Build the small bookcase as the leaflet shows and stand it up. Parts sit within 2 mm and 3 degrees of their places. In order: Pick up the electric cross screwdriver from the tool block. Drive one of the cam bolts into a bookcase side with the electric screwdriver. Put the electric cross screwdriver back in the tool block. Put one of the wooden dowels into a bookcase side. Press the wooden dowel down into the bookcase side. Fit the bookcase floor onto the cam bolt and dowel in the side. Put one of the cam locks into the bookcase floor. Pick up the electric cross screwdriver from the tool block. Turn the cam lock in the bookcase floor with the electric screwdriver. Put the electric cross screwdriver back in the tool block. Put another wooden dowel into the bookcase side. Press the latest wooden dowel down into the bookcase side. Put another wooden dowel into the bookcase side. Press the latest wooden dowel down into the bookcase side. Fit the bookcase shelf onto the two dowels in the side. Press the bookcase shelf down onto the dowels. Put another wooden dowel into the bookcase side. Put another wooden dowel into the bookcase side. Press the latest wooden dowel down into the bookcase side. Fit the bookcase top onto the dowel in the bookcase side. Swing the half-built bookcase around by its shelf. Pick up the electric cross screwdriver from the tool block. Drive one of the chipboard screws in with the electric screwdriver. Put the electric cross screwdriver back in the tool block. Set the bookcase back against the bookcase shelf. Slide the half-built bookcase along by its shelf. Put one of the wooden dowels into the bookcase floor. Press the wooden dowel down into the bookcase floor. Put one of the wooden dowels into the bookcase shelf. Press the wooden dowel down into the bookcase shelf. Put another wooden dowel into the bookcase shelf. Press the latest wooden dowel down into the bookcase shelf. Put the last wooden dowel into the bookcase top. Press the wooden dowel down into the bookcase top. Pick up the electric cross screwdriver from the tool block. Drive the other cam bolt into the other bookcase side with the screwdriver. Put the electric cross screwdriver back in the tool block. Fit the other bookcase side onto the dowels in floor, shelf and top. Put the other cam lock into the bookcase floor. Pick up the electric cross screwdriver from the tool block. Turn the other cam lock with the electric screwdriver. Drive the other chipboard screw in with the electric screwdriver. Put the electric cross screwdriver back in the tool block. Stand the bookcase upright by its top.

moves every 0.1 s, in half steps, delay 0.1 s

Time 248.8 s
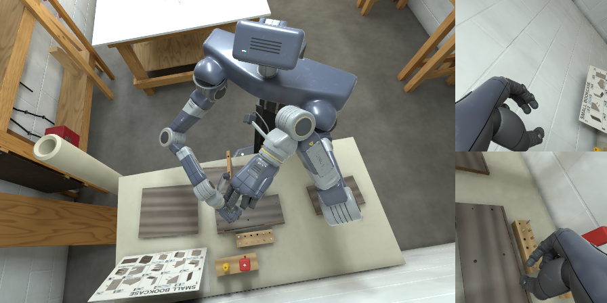C566 R493774289499600502578502438007t515531625i515562625m506544575r490540566l479539560e428730366 L500647280479589459567544560030t515475624i524431625m506431625r490460566l478461559e569668280

R567552430498518498500e561500439
R567552430498518500500e565496441
R567550430496518501500e573496444
R566550435496518499500e580496451
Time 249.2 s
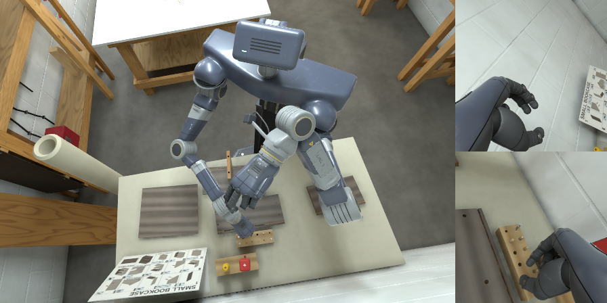C566 R508785274499600502570502428007t515531625i515562625m506544575r490540566l479539560e442730352 L500647280479589459567544560030t515475624i524431625m506431625r490460566l478461559e569668280

R555542444496516499500e575494460
R541530456498512498500e563492469
R521514475
hold
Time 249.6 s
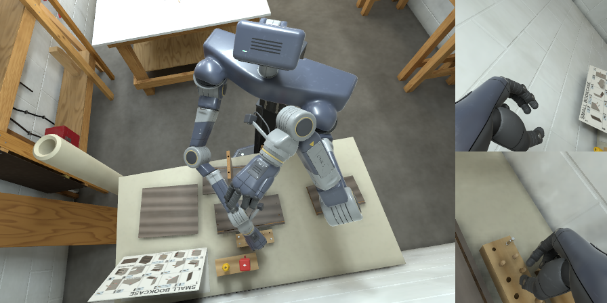C566 R517793264500600501564501423007t515531625i515562625m506544575r490540566l479539560e455728346 L500647280478589459567544560030t515475624i524431625m506431625r490460566l478461559e569668280

R498498502
hold
hold
R500498502
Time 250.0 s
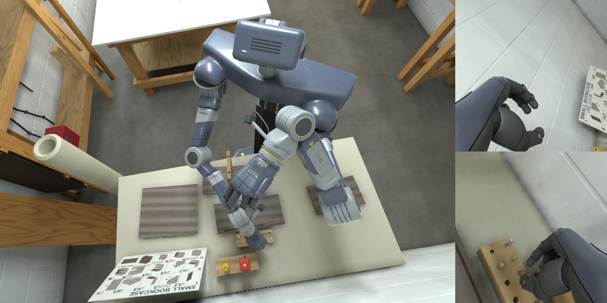C566 R517793264500600500564500423007t515531625i515562625m506544575r490540566l479539560e455728346 L500647280478589459567544560030t515475624i524431625m506431625r490460566l478461559e569668280

Re497492494
R500498502e490476489
Re488466483
Re489462481
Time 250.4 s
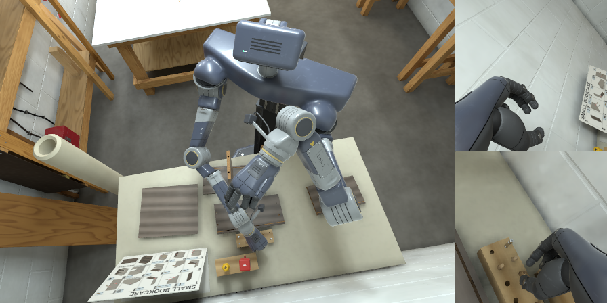C566 R517793264500600500564500423007t515531625i515562625m506544575r490540566l479539560e454724343 L500647280478589459567544560030t515475624i524431625m506431625r490460566l478461559e569668280

Re493462481
Re496460482
Re502462482
Re504464483
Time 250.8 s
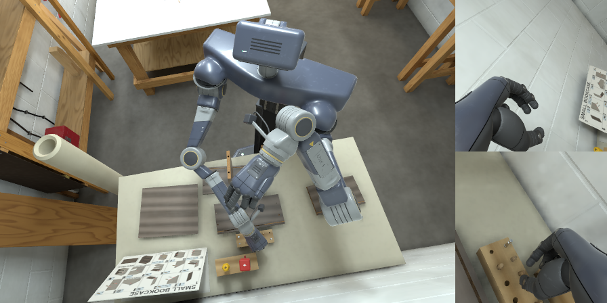C566 R517793264500600500563500423007t515531625i515562625m506544575r490540566l479539560e452715339 L500647280478589459567544560030t515475624i524431625m506431625r490460566l478461559e569668280

Re504466485
hold
hold
hold
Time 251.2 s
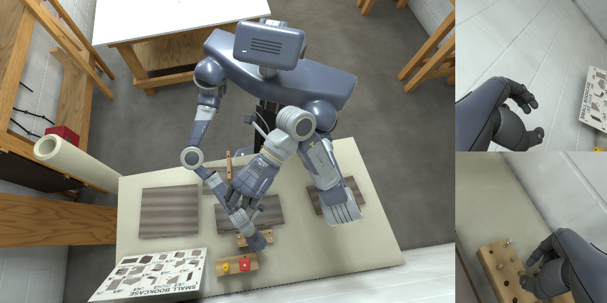C566 R517793263500600500563500423007t515531625i515562625m506544575r490540566l479539560e453711337 L500647280478589459567544560030t515475624i524431625m506431625r490460566l478461559e569668280

R498510502498502500500
R498522500
R498524502
R498518502
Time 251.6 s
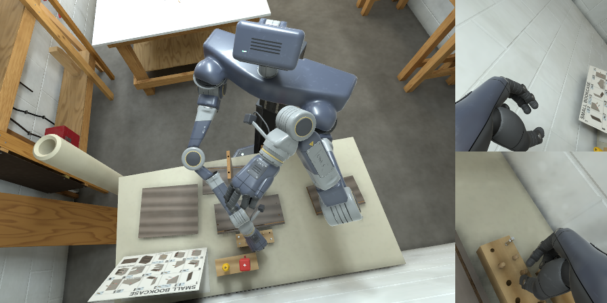C566 R517797263500600500563500422007t515531625i515562625m506544575r490540566l479539560e454713338 L500647280478589459567544560030t515475624i524431625m506431625r490460566l478461559e569668280

R498510502
hold
hold
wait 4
R499496504
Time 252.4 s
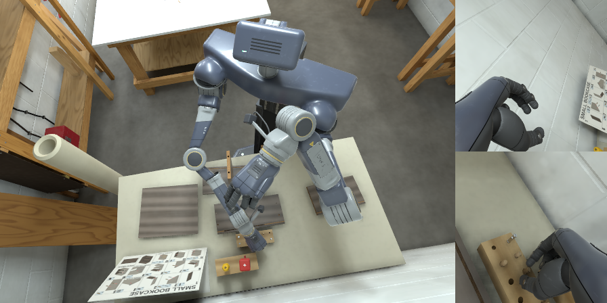C566 R517798263500600500563500422007t515531625i515562625m506544575r490540566l479539560e455714338 L500647280478589459567544560030t515475624i524431625m506431625r490460566l478461559e569668280

hold
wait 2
R500498502t500506500i501495500
hold
Rt500506500i501495500
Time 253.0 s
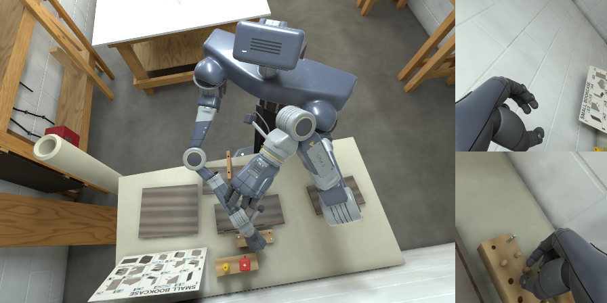C566 R517798263500600500563500422003t515534625i516560626m506544575r490540566l479539560e455714338 L500647280478589459567544560030t515475624i524431625m506431625r490460566l478461559e569668280

R500498502t500506500i500495500
Rt500501500i500499500
Rt500505498i500495498m500500499r500500499l500500499
Rt501507497i501493497m500500497r500500497l501500497
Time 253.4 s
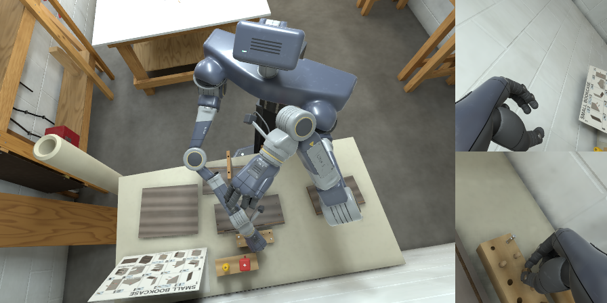C566 R517798263500600500563500422000t515537625i516557626m506544575r490540566l479539560e455714338 L500647280478589459567544560030t515475624i524431625m506431625r490460566l478461559e569668280

hold
Rt500508498i501492498m500500497r500500497
R499494504m500500497r500500497l500500498
R499490504500498500500m500500497l500500498
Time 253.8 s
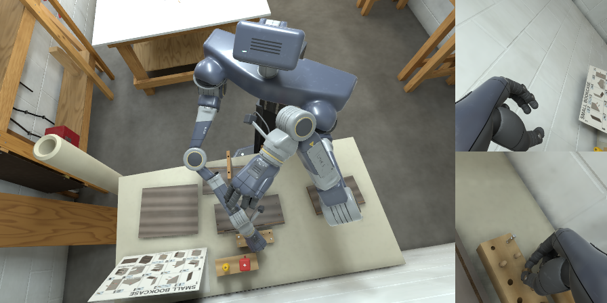C566 R517798263500600500563500422000t515538625i516556626m506544571r490540563l479539557e455714338 L500647280478589459567544560030t515475624i524431625m506431625r490460566l478461559e569668280

R500484502t501508497m500500497r500500497l500500498
R501478504m500500497l500501498
R499474504
R498472502t501508498m500500497r500501498l500501498e493480495
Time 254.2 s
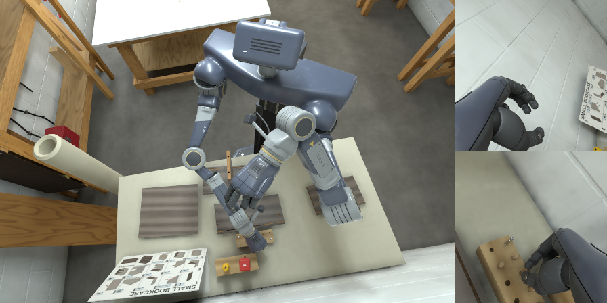C566 R517794263500600500564500423000t515538624i516556626m506544567r490540560l479540554e453712338 L500647280478589459567544560030t515475624i524431625m506431625r490460566l478461559e569668280

R500470502
R501472504
R499484504m500500499r499501499l500501499
R499494504
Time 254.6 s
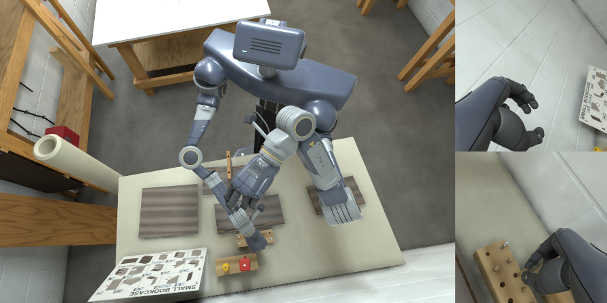C566 R517789263500600499563500423000t515538625i516556626m506544565r490541558l478541552e452708337 L500647280478589459567544560030t515475624i524431625m506431625r490460566l478461559e569668280

hold
hold
R485484520 L489504510495500505500
R467468543 L482510515491502509500e508506501
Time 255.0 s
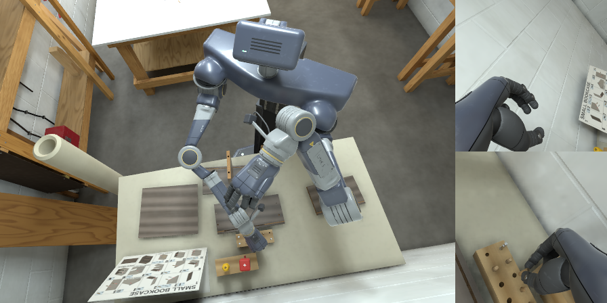C566 R516788264500600500564500423000t515538625i516556626m506544565r490541557l478542552e449707337 L499648280477588458566546559030t515475624i524431625m506431625r490460566l478461559e569668280

R453456559500500498500e426456520 L484506514
R447450570
R443446572
R445448572e423454547
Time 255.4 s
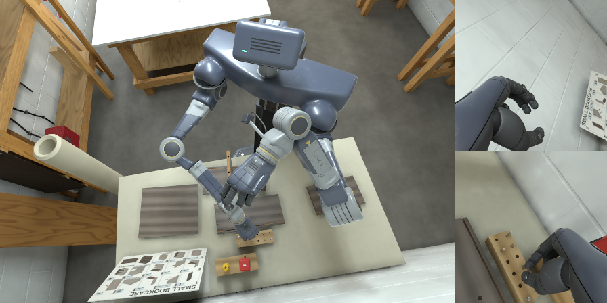C566 R504777278501600499563499423000t515538625i516556626m506544565r490541557l478542552e431697344 L497648282474586456566549557030t515475624i524431625m506431625r490460566l478461559e570669280

R445450572e432456549
R443454574e437458555
R440466577e440466563
R438480581e439478573
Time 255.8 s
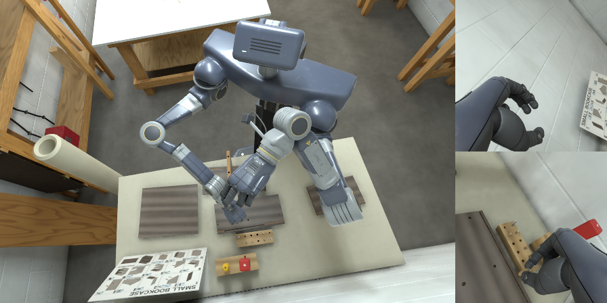C566 R492768294501600499563499423000t515538625i516556626m506544565r490541557l478542552e416687357 L497648282474586456566549557030t515475624i524431625m506431625r490460566l478461559e570669280

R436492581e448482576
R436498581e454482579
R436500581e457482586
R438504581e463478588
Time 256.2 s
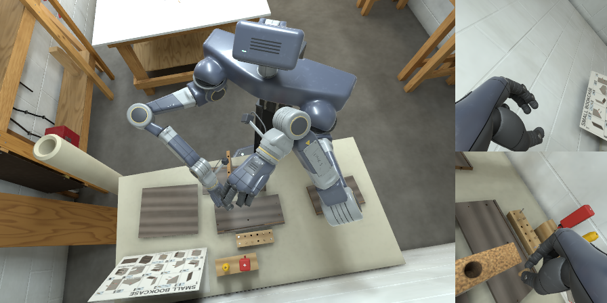C566 R478767311501600499563499423000t515538625i516556626m506544565r490541557l478542552e405683376 L497648282475586456566549557030t515475624i524431625m506431625r490460566l478461559e570669280

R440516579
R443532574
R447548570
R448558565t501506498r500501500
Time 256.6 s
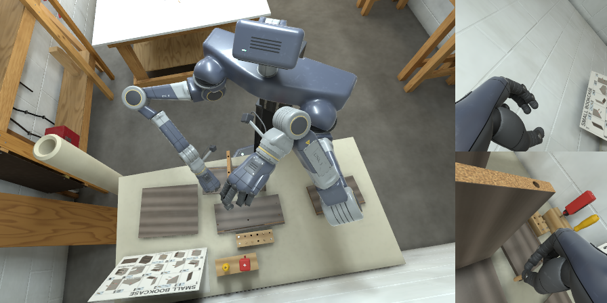C566 R465774328501600500563499423000t515541624i517553625m506544565r490541557l478542552e400682394 L497648282475586456566549557030t515475624i524431625m506431625r490460566l478461559e570669280

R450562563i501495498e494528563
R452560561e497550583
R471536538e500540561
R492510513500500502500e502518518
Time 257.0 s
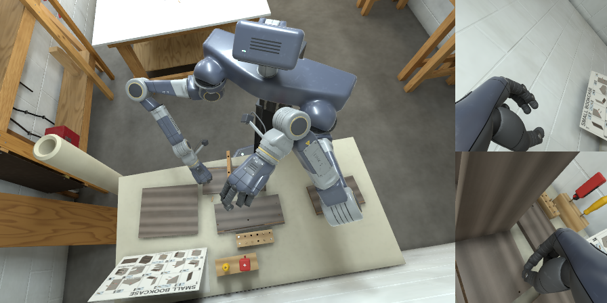C566 R455785340501600500563499423000t515541624i517552625m506544565r490542557l478542552e399690410 L497648282475586456566549557030t515475624i524431625m506431625r490460566l478461559e570669280

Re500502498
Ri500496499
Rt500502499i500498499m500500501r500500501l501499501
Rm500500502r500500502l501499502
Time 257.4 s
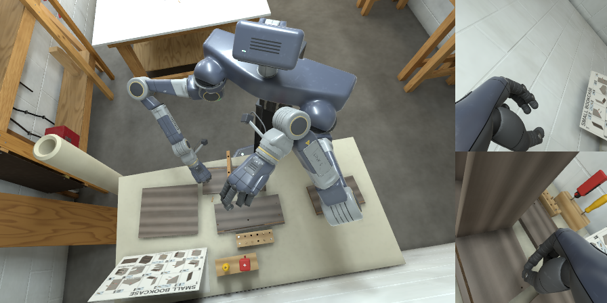C566 R455785339500600500563500422000t515541624i516553625m506544565r490542558l478541552e399690410 L497649281475586456566549557030t515475624i524431625m506431625r490460566l478461559e570669280

Ri500498499r500499502
R503496494t500502500i500499500m500500502
R506490467t500499500i500502500m500499503r500500502l500500502
R510484438t500493501i499506501m500499505r500498503l500499504
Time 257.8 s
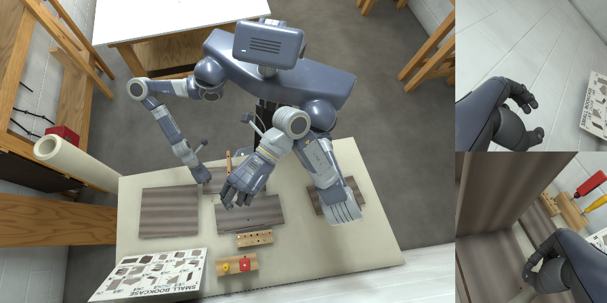C566 R455784336500600500563500422000t515541624i516554625m507544568r490541560l479540554e399690407 L497648282475586456566549557030t515475624i524431625m506431625r490460566l478461559e570669280

R513480416t500491500i499508500m500501504r500497504
R513476401m500501504r500498504l500500503e507502418
R515474399m500500502r500500502l500500502
R519472401r500501501
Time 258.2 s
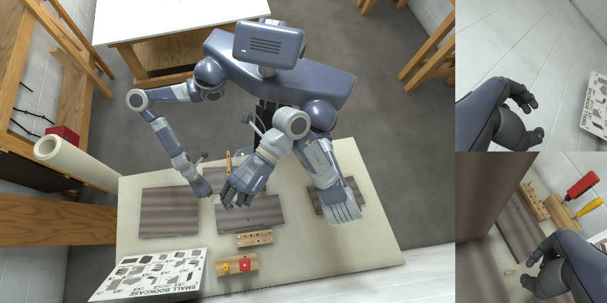C566 R458780316500600501563500423006t515532624i516561625m507544573r490539565l478540558e401691390 L497648282475586456566549557030t515475624i524431625m506431625r490460566l478461559e570669280

R530474405m500499501r500501501
R545478411e532498409
R564482423t500499501l501499501
R580484433r500500501
